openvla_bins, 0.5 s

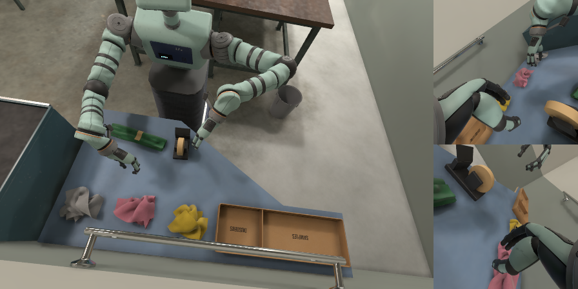R -341 93 765, -18 64 75, 95 30 -2, 30, tips 12 18 104, 18 60 105, 3 60 105. L -71 -15 753, -34 47 81, 42 -70 58, 36, tips 13 -15 104, 18 -64 106, 3 -64 105. Base. Camera 875, 11 -43 -90

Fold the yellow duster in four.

129 128 128 128 128 128 94 128 128 128 128 128 128 128 128 128 130 128 128 128 128 128 115 128 128 128 128 128 128 128 128 128 184 223 129
